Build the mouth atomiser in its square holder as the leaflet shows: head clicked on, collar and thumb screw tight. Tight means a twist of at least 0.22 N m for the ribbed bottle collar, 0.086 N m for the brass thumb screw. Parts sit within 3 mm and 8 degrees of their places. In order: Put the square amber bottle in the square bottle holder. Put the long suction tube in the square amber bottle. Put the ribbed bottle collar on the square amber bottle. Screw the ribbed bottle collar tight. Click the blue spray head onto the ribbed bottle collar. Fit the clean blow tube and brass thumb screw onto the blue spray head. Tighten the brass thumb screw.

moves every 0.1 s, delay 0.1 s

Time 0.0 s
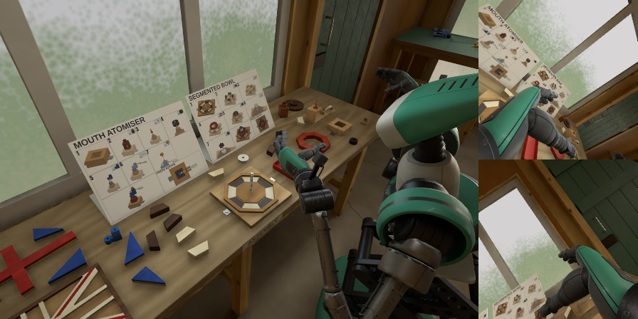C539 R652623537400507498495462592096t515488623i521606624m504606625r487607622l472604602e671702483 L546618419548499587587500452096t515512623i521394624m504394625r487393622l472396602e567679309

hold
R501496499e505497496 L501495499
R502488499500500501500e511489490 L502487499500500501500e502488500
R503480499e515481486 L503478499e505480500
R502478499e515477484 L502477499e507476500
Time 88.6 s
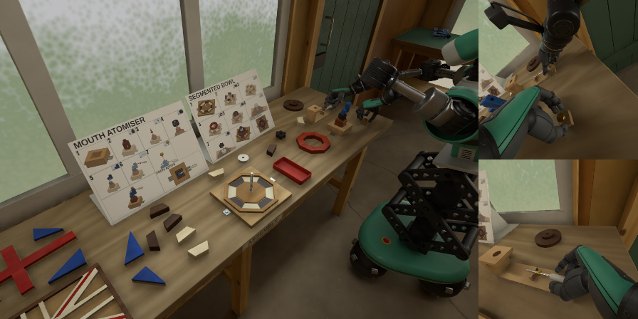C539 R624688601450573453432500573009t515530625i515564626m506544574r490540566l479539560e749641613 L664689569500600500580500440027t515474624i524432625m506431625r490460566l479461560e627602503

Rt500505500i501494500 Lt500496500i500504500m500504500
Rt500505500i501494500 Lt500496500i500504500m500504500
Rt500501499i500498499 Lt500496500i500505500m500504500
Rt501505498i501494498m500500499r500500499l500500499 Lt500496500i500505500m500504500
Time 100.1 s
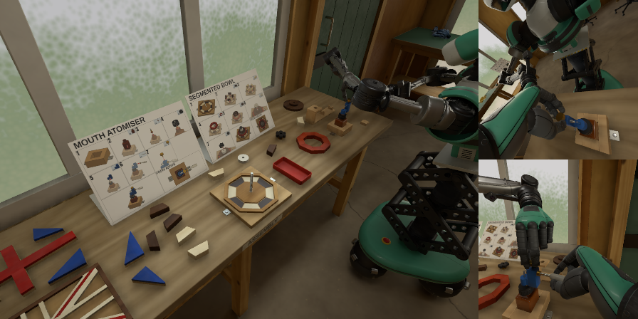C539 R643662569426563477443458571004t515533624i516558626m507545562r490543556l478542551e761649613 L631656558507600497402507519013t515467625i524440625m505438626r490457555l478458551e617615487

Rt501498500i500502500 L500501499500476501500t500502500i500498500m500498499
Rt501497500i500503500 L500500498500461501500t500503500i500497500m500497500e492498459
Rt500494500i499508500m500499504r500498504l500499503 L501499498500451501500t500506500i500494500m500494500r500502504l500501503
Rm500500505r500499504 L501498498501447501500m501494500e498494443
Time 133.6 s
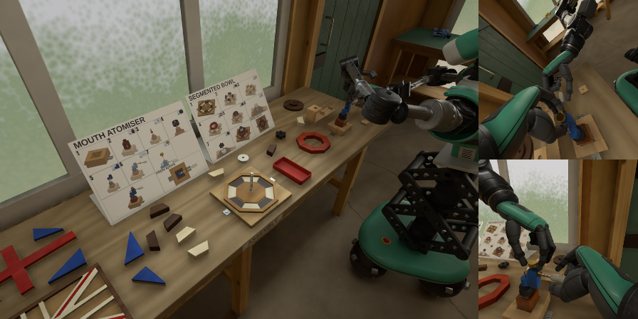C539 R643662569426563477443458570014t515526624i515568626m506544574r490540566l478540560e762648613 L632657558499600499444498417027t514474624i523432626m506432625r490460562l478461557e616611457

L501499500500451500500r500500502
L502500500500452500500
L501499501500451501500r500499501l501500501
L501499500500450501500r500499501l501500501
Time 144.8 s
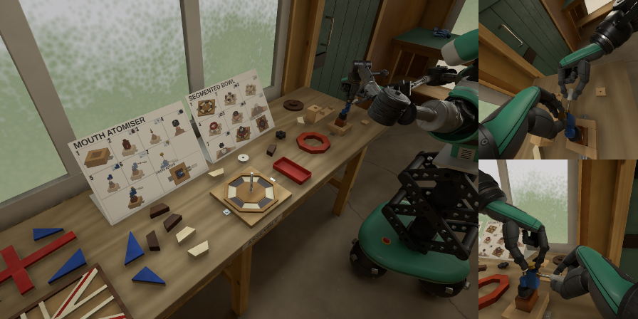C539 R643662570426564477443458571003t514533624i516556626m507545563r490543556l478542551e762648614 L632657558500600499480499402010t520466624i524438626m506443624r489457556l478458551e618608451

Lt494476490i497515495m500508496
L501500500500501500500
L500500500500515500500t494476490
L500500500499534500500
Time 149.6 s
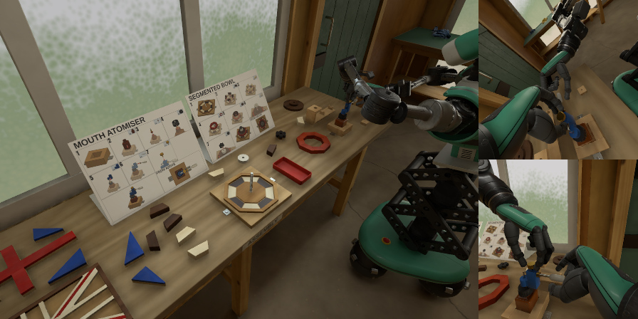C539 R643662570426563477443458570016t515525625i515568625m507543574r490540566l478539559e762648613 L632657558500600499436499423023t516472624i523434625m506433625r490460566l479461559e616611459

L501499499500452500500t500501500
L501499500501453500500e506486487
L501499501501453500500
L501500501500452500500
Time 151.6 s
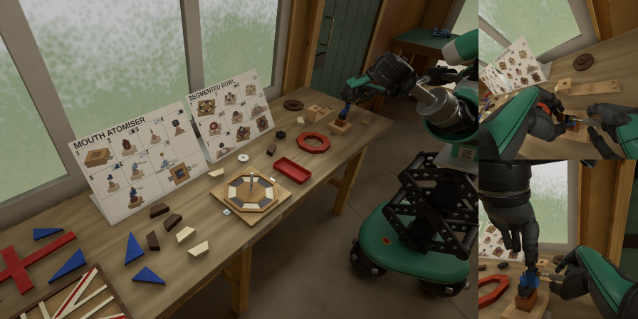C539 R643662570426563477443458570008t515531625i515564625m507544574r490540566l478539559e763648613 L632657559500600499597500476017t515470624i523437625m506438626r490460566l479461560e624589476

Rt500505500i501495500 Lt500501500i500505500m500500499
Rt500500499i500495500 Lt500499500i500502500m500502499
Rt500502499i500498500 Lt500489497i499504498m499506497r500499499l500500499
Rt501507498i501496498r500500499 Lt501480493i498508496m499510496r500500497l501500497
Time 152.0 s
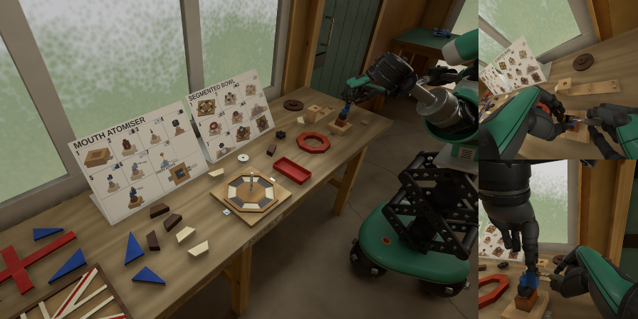C539 R643662570426563477443458570003t515533625i516559626m507544574r490540566l478539559e763648613 L632657559500600499597500476015t515470625i524441626m507439625r490460566l479461560e624589476

Rt501512497i501492497m500500497r500500497l501500498
Rt502514496i502489496 Lt502482494m500509496r500500497
Rt501513496m500500497r500500497l501501497 L500499500500512500500m500510496r500500497l501500497
Rm500500497r500500497l501500497 L501499499500534500500e492511468
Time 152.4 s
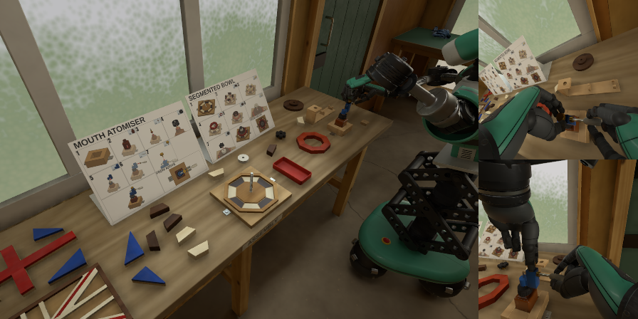C539 R643662570426563477443458570001t515535624i516558625m507544572r490540564l479539558e763648613 L632657559500600499597500476011t515467624i523441625m506441625r490460563l479461557e624589476

Rm500500497 L501499498500538501500i499509497r500500497
Rm500500497r500500497l500500498 L501499498501522501500t499482494i499510497r500499497l500500498
Lt495483494m500507497l500500498
Rm500500497r500500497l500500498 Lt495482493i498512496m500508496r500499498l500499498
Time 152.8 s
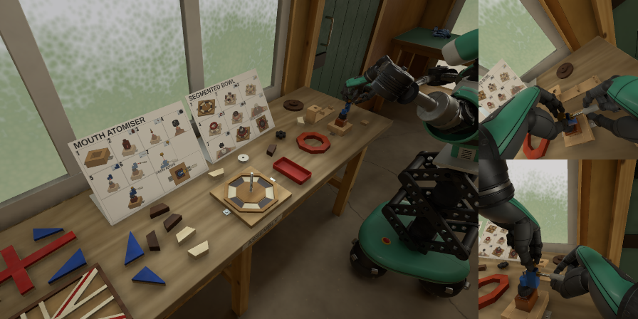C539 R643662570426564477443458570001t515535624i516558625m507544568r491540561l479539555e763648613 L632657558499600499580500440010t520466624i524440625m506442625r490460560l479461554e621593465

Lt495479492i497513496m500509496r500499498
Rm500500497r499501498l500501498 Lt495477491i497514495m499511495l500499499
Lt494477491r499499499l500499499
Rm500501497r499501499 L500499500500508500500t495471487i497517493m499513493r499499499
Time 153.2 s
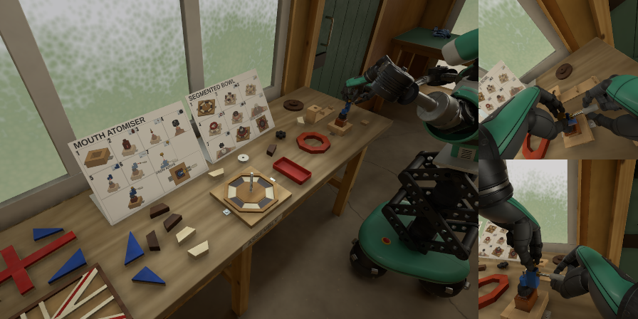C539 R643662570426563477443458571001t515535624i516558625m507544566r491540558l479540553e763648613 L632657559499600499580500440010t520466624i524440626m506442625r490459557l479460552e621594465

L500500500499526500500t496470486m500514493l500499499
Rt502512496r500501499l500501499 L500499499500534500500r500499499l500499499e496516473
L500499498501522500500t495472486i497518492r500499499
Lt492472487
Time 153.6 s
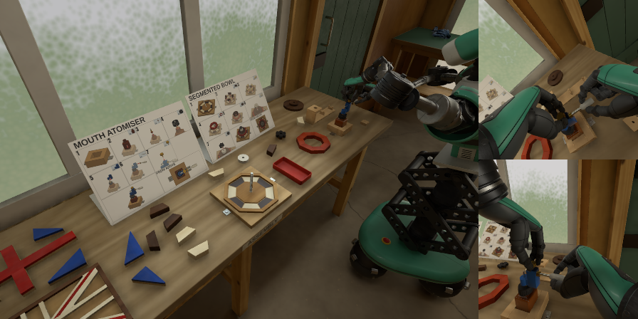C539 R643662570426563477443458571002t515534624i516558625m507545563r490541557l478541552e763648613 L632657559499600499560499420008t521464623i524440626m504443625r490458556l478459551e620598458

Rr500501499
Lt490473487
hold
hold
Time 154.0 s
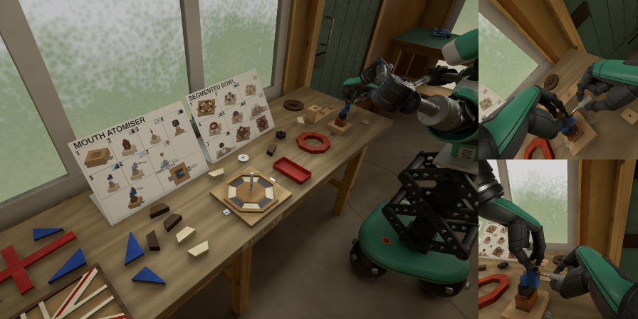C539 R643662570426563477443458571002t516534624i516557625m507545563r490542556l478541551e763648613 L632657559499600500555500416006t522463623i526441625m504443625r490457556l478458551e620599456

Rt501509498i501493498r500501500 L501493500499501499500t492481492i496512495m501510495
Rt500503499i500498499r500501500 L502488500t497494498i499504499m501503499
Rt500499500i500501500r500499500 L501484500t500501500i500499500m500499500
Rt500498500i500501500r500499500 L501483499t500501500i500499500m500499500
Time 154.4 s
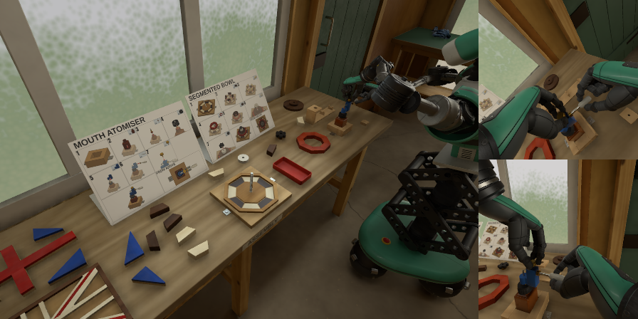C539 R643662570426563477443458570002t516534625i516558625m507545563r490543556l478541551e763648613 L632655558500600499554499416007t522464623i526440625m504443625r490457556l478458551e620598456

Rt499494500i499506500m500500502r500499502l500499501 L500484499t499501500i500499500m500498500
Rt500491500i499510500m500499505r500498503 L500485500t499502500i500499500m500498500
Ri499509500m500497506r500499506l501498505 L500486500t498506500i499495500m500493500r500501502l500501501
Rt500495500m499499506r500499504l501499504 L501488500t496512501i499489500m501488500r500501504l500501504
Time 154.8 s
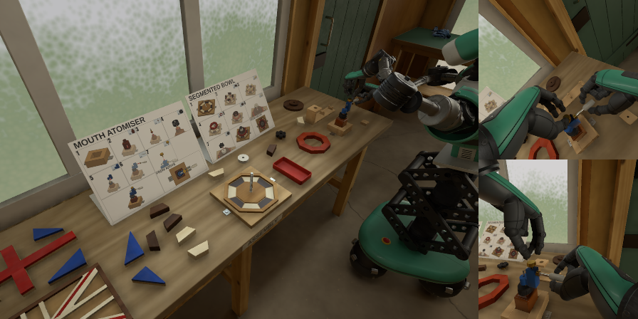C539 R643662570426563477443458570008t515530624i516562625m507545565r490541558l478541552e763648613 L632649558500600499554499416012t522466624i526438626m504441625r490457556l478458551e621597456

Rm499500504r500500503 L501493500t495511501i498491500m501489500r500503504l500501503
Rm500501504r500500502l500500502 Lt495507501r500501506l501501505
Rm500501503r500500502 Lm501497500r500501503
Rm500500502r500500502l500500502 Lt498501500i499499500r500500503l500500503
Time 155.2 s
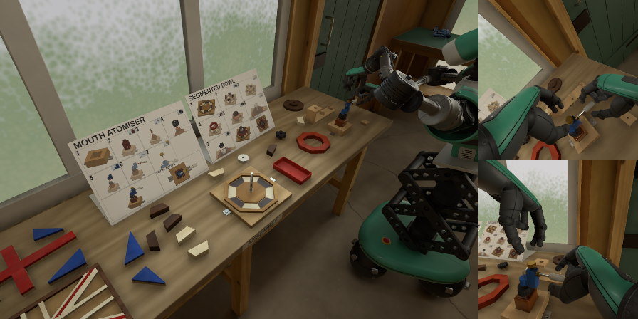C539 R643662570426563477443458571016t515525624i515568625m506543571r490540562l479540556e763648613 L632646558500600499554499416034t517478625i525428626m505429625r490460560l478460555e621596456

Rm500500502r500500502l500500502 Lr500500502l500500502
Rr500500502 Lr500500502
R503497503 L497498496501501499500r500500502
R508492509l501500501 L493495488502502498500r500500502l501500501
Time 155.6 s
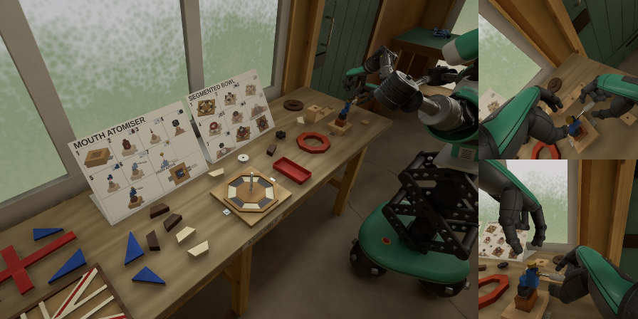C539 R643662570426563477443458570016t515525624i515568625m507543574r490540565l478539559e763648613 L632646558500600499554499416036t516478625i524428626m506428625r490460564l478460558e621596456

R513487516 L488492479503503496500e502514470
R517482522 L483489472503505494500e504519461
R519481523 L480487467503506493500l500501501
R517482522 L479486466504506493500
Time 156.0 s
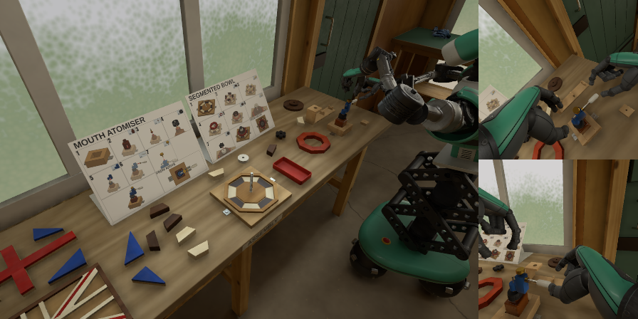C539 R649657578426563478443458571016t515525624i515568625m507543574r490540566l479539559e770644615 L627642549507600503549499413036t516478625i524427626m506428625r490460566l479460559e622602444

R514486518 L480488468504505494500
R511489514 L482490473503505494500
R507493509 L487492479502504495500
R503497504 L490494484501503497500
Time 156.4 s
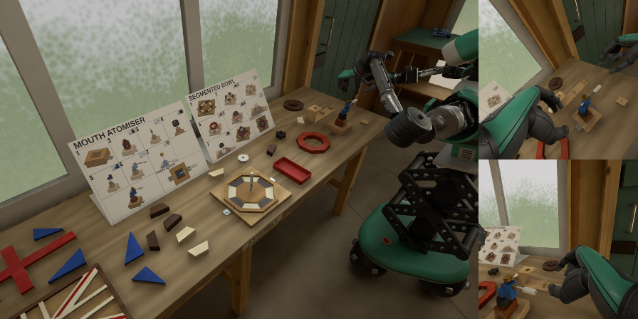C539 R655651585426563477443458570016t515525624i515568625m507543574r490540566l479539559e781639615 L620637537516598508542500409036t516478625i524427626m506428625r490460566l478461560e625613430

L494496490501502498500
L497498495
hold
hold
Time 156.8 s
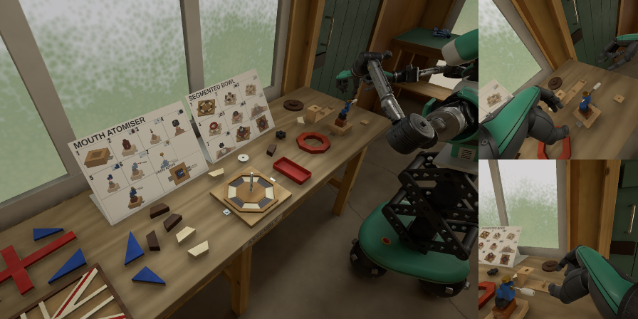C539 R655651585426564477443458570016t515525624i515568625m507543574r490540566l479539559e782638615 L618636533519598509540501408036t516478625i524427626m506428625r490460566l478461560e627617427

hold
hold
hold
hold
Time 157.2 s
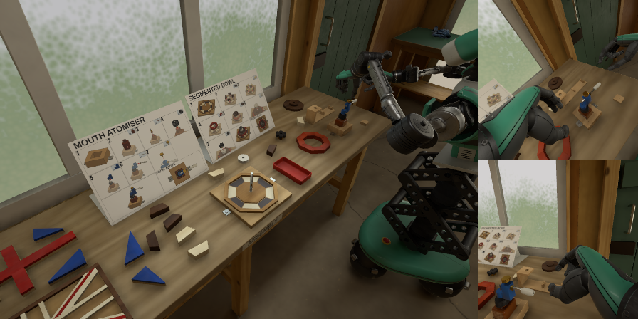C539 R655651585426564477443458570016t515525624i515568625m507543574r490540566l479539559e782638615 L618636534519598509540500408036t516478625i524427626m506428625r490460566l478461560e627617427

hold
hold
hold
hold
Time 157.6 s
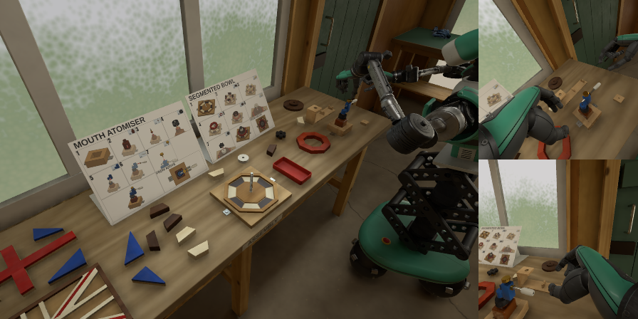C539 R655651585426564477443458570016t515525624i515568625m507543574r490540566l479539559e782638615 L618636534519598509540500408036t516478625i524427626m506428625r490460566l478461560e627617427

done
